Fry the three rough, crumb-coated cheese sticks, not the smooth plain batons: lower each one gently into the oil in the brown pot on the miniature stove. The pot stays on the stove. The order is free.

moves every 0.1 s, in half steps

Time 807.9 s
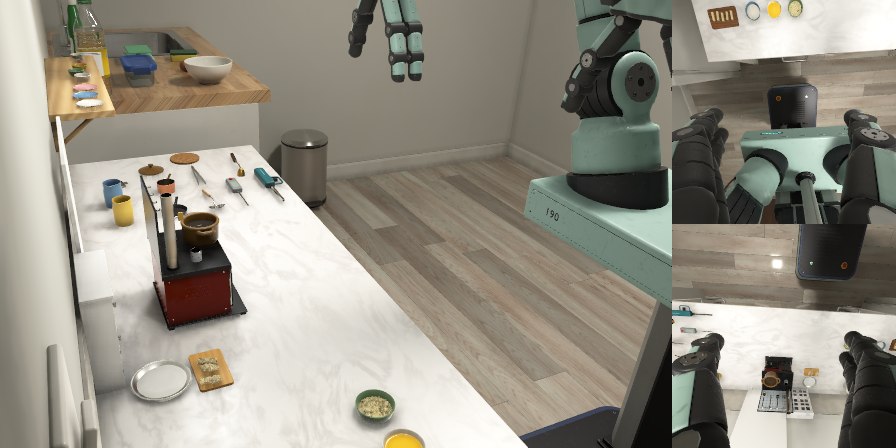C527 R520549503500600500541500409152t500408677i515590678m485590678e598469545 L589548422500600500459500591153t500592677i515409678m485409678e671465391

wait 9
R498502499
R490510487500504500500t500504500i500497500m500497500
R479522474500508500500t500507500i500493500m500493500
R471532463500514497500t500510500i500490500m500490500
R464538458500522497500t500510500i500489500m500489500
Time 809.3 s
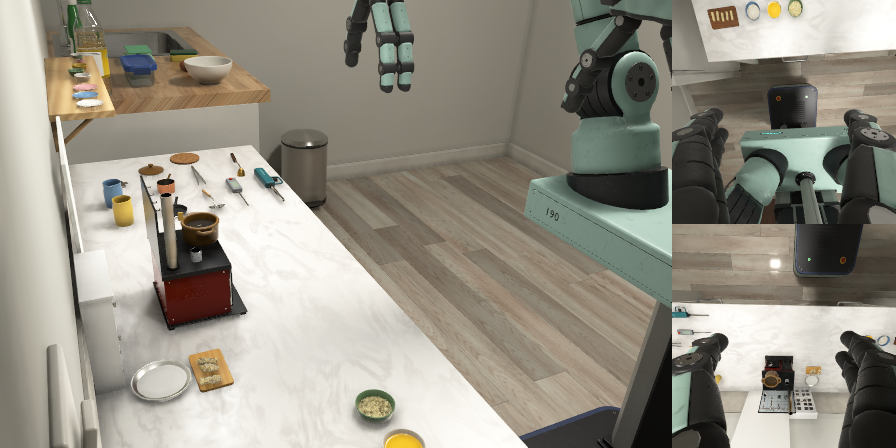C527 R516554498501600500536500407145t500415677i515583679m485583679e592470542 L589548422500600500459500591153t500592677i515409678m485409678e671465391

R461544455498526499500t500509500i500490500m500490500
R461548452497528498500t500507500i500490500m500490500
R459550451497530498500t500506499i500490499m500490499
R459552451497530498500t500506499i500490499m500490499
R460554450498528499500t500507500i500489500m500489500
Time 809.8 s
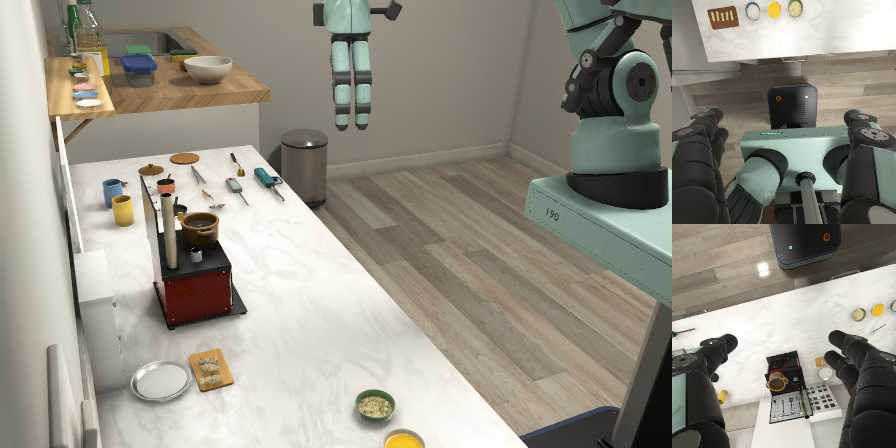C527 R505567485504600498509498400117t500427677i515567678m485567678e576476532 L589548422500600500459500591153t500592677i515409678m485409678e671465391

R460554450497528500500t500508500i500489500m500489500
R459554451496528499500t500508500i500489500m500489500
R458556450496528499500t500508500i500488500m500488500
R458556450497526500500t500508500i500488499m500488499
R459554448497526500500t500509500i500488494m500488494
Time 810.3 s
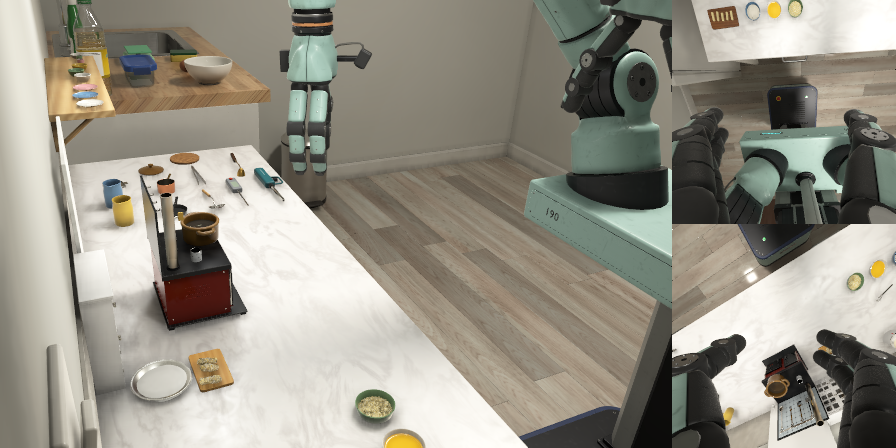C527 R494582472505600495483496401089t500439677i515550678m485550678e562485521 L589548422500600500459500591153t500592677i515409678m485409678e671465391

R459554448496526499500t500509500i500488489m500488489
R458554450496526499500t500509500i500489485m500489485
R456554449497528500500t500509498i500490488m500490488
R457552447497528500500t500510492i500490492m500490492
R457550447494528501500t500511488i500492497m500492497
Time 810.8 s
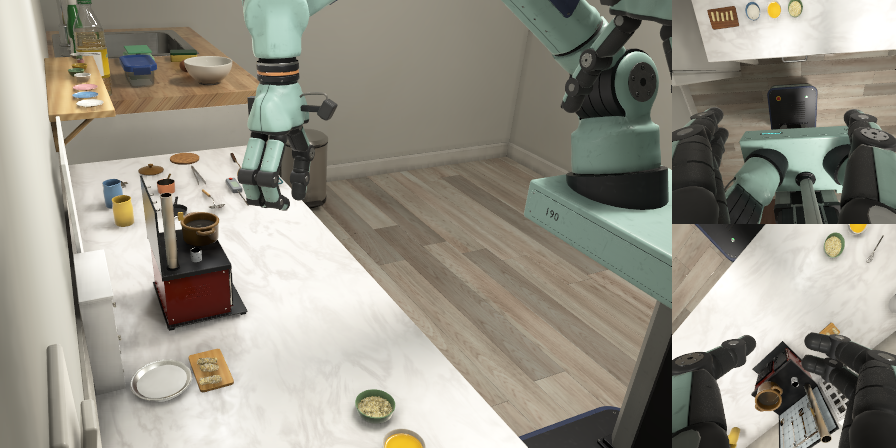C527 R483597457505600492459494409057t500453674i515532661m485532661e550498509 L589548422500600500459500591153t500592677i515409678m485409678e671465391

R456548449494530501500t500511484i500498499m500498499
R458546450496530502500t500510489i500497500m500497500
R460544450496530502500t500509494
R460544450496530502500t500508498
R461544452494530501500t500499503i500496499m500496499
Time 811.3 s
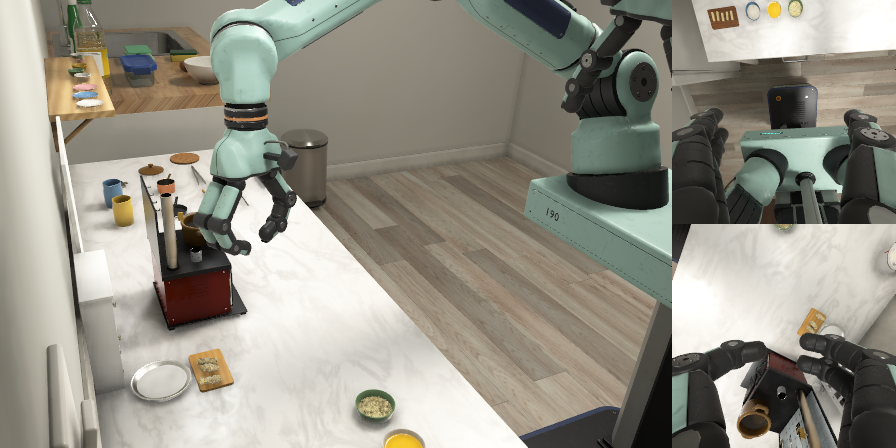C527 R473608445502599488437492423037t500468659i515527660m485527660e542514497 L589548422500600500459500591153t500592677i515409678m485409678e671465391

R460548454494530501500t500494501i500499500m500499500
R460550454496530502500t500497500
R462554454496528502500t500503498i500501500m500501500
R464560455496528502500t500503498
R468564463496524502500i500501500m500501500
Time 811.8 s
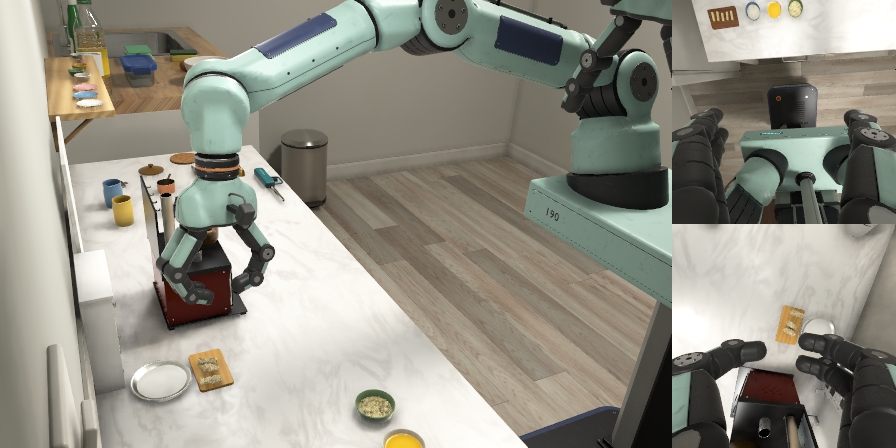C527 R461624431498599484417490445035t500468659i515526660m485526660e537534485 L589548422500600500459500591153t500592677i515409678m485409678e671465391

R475564471498518503500t500503500
R482558481498514503500
R490550487499508502500t500503500
R492540494499504502500
R495532496t500501500
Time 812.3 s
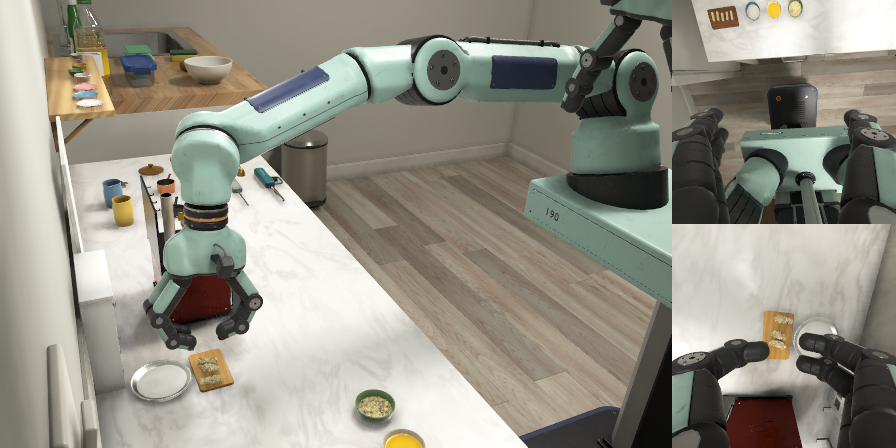C527 R457637426496598483411489455033t500471658i515526660m485526660e536550480 L589548422500600500459500591153t500592677i515409678m485409678e671465391

R498516499
hold
hold
hold
R502510504
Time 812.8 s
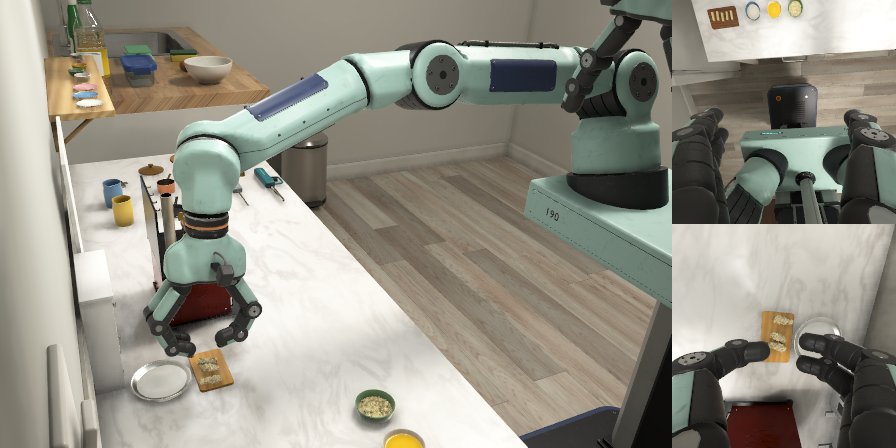C527 R457641426495598483411488455032t500472659i515526660m485526660e536551480 L589548422500600500459500591153t500592677i515409678m485409678e671465391

R505520506
R506526505
R503526502
R502524501
R500518500
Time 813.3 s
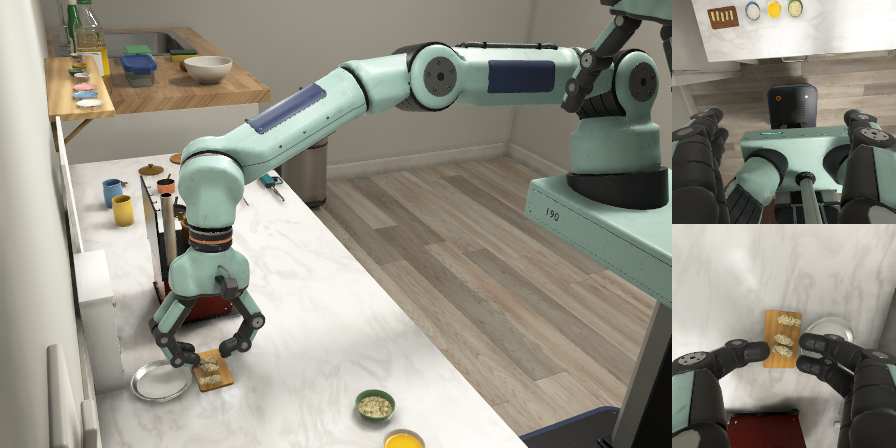C527 R458647427495598483411488455032t500472659i515526660m485526660e535553480 L589548422500600500459500591153t500592677i515409678m485409678e671465391

R500508500
hold
hold
R500502500
hold
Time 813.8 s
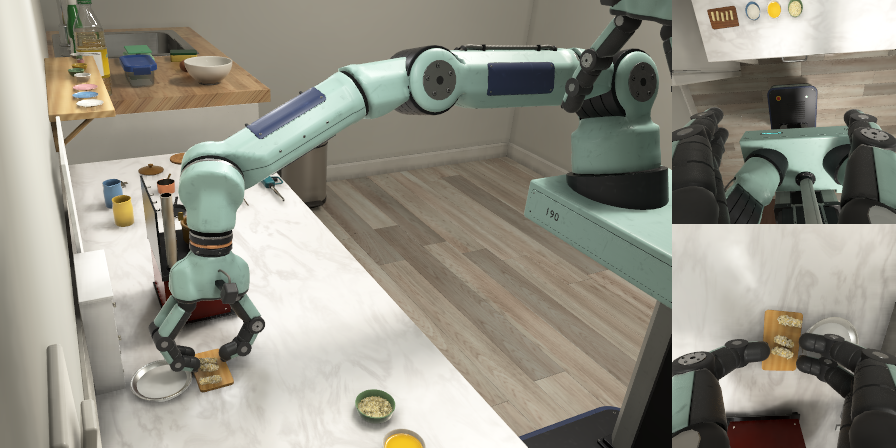C527 R458648427495598483411488455032t500472659i515526660m485526660e535554480 L589548422500600500459500591153t500592677i515409678m485409678e671465391

R500504500
R500504500
R502506501
R500504500
R500504500
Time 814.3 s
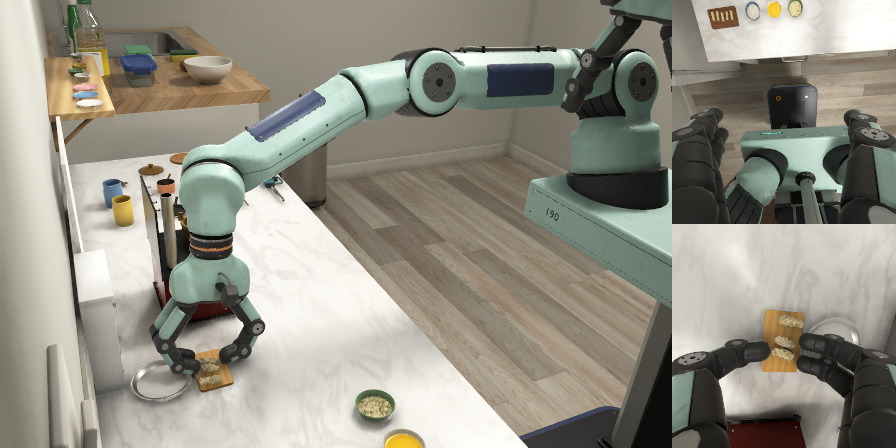C527 R458649427495598483411488455032t500472659i515526660m485526660e535554480 L589548422500600500459500591153t500592677i515409678m485409678e671465391

R500504500
R500506500
R500506500
R500500500
hold
